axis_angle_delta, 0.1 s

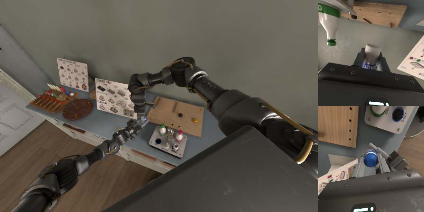R 551 -126 189, 0 0 -100, -94 35 0, 36. L 555 -137 143, 35 -93 -14, 94 35 1, 34. Base. Camera 120 -35 813, 58 -29 -76, -45 -89 0

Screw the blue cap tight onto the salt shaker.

right position: 0.0 0.0 0.1; rotation: 0.00 0.00 -1.00 29.0; gripper: 0.0
left position: 0.0 0.0 0.1; rotation: -0.16 -0.70 0.70 0.1; gripper: 0.0
base: 0.0 0.0 0.0
